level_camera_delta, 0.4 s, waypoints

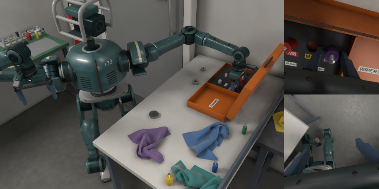R -470 588 760, 0 100 0, -98 0 -22, 110. L 432 837 1059, 0 100 0, -65 0 -76, 44. Base. Camera 879, -6 62 78, 100 9 0

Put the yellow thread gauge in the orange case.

R500500500 L494434498500500500503 B500500500
